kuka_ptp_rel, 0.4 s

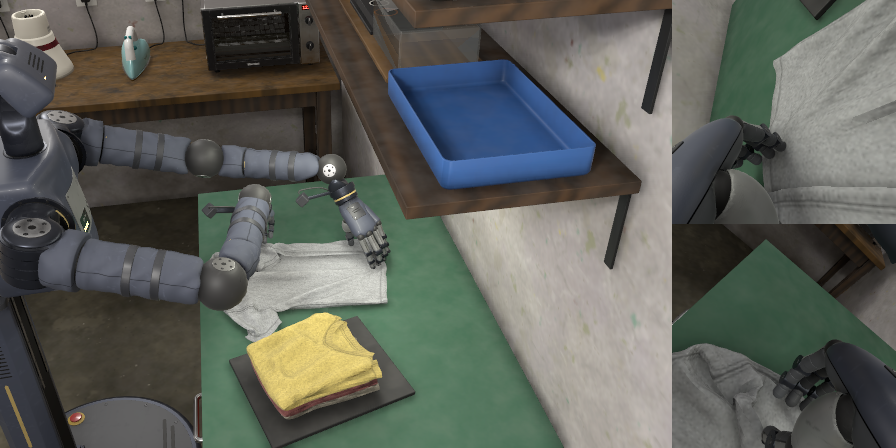R joints 78 17 -90 93 85 -51 -12, 472 95 850, 0 0 -100, 8 100 0, 27, tips 15 26 124, 21 68 125, 4 68 125, -12 68 122, -28 71 109. L joints 70 4 -54 31 75 -59 -60, 734 52 817, 17 8 -98, -34 94 2, 88, tips 15 5 124, 21 -98 126, 4 -99 125, -13 -99 121, -27 -99 105. Torso joints 634. Base. Camera 387 -1309 1856, 17 81 -56, 98 -22 -2

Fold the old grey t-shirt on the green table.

R: PTP_REL {A1 -0.12, A2 0.34, A3 -0.01, A4 0.21, A5 -0.02, A6 0.06, A7 -0.16}
L: PTP_REL {A1 -0.02, A2 0.03, A3 -0.01, A4 0.08, A5 -0.03, A6 -0.01, A7 0.06}
L: GRIP(88.0)
